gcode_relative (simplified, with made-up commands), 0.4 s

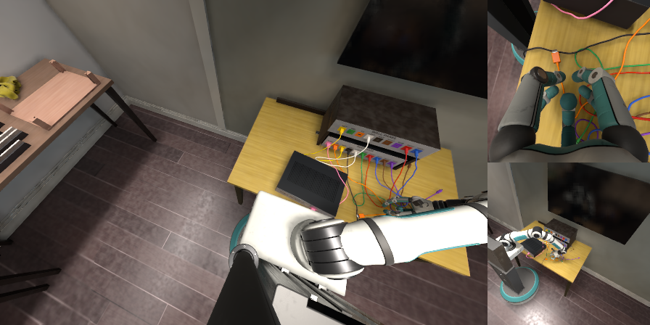R 367 -382 844, -14 59 -79, 72 -49 -49, 30, tips 0 -22 147, 21 -7 147, 16 21 147, 12 -17 93, -25 -8 146. Base. Camera -2 206 1638, 39 16 -91, 37 -93 0

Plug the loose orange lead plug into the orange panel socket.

G91 G1 X-10.3 Y14.6 Z-13.8 A1.7 B0.2 C4.2 S30.7
